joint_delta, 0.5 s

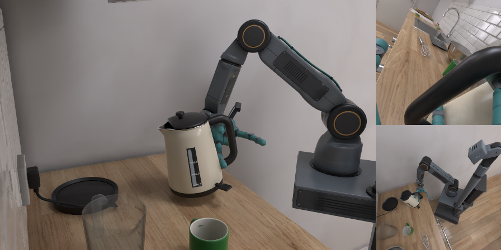R joints -9 45 118 26 121 -117, 353 278 162, -54 84 1, 84 54 3, 124, tips 0 -79 147, 38 49 151, -60 34 151. Torso joints 539. Camera 189 1173 497, 31 -90 -30, -94 -33 2

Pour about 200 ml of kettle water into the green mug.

R349423554501495628518t500500500i572491469m456508474
